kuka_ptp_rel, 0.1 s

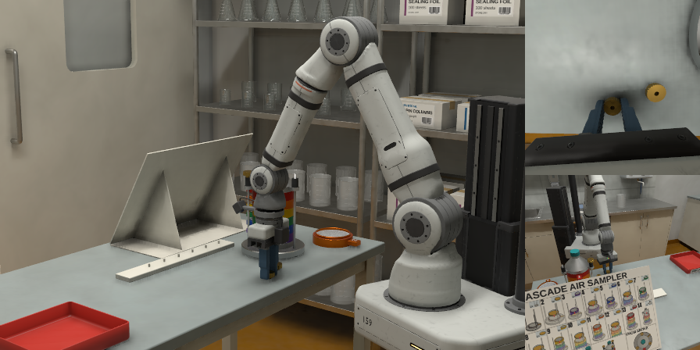R joints 66 23 130 0 27 -4, 217 -356 15, 0 0 -100, -88 -47 0, 26. Torso joints 430. Base. Camera 1144 1181 621, -50 -84 -20, -86 51 0

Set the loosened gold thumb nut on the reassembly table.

PTP_REL {A1 0.01, A2 -0.03, A3 0.06, A4 0.03, A5 -0.10, A6 0.01}
GRIP(40.8)
